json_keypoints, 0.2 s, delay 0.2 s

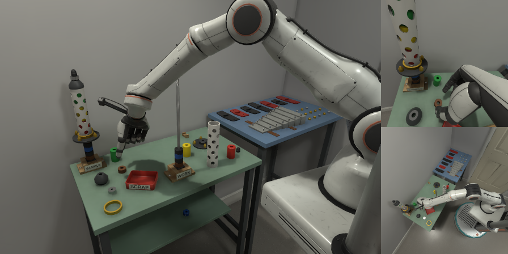R 671 484 830, 1 35 -94, 94 -32 -12, 27, tips 21 33 177, 22 101 178, 9 62 105, -14 57 94, -31 56 84. Base. Camera -230 553 1330, 84 -34 -42, -38 -93 0
{"arm": {"points": [670.4, 441.9, 942.4, 648.9, 492.0, 832.9, 693.2, 476.8, 827.4], "thumb": [20.9, 32.7, 176.9], "index": [21.5, 100.8, 178.4], "middle": [8.9, 61.6, 105.1], "ring": [-13.9, 57.5, 93.8], "little": [-30.6, 55.6, 84.4]}, "base": [0.0, 0.0, 0.000]}

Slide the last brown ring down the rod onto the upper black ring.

{"arm": {"points": [639.2, 442.2, 898.4, 638.6, 498.1, 789.6, 680.4, 477.1, 788.7], "thumb": [20.9, 32.6, 176.9], "index": [21.3, 100.1, 178.3], "middle": [8.7, 61.5, 105.2], "ring": [-14.0, 57.5, 94.0], "little": [-29.8, 55.4, 84.8]}, "base": [-0.1, 0.0, 0.000]}
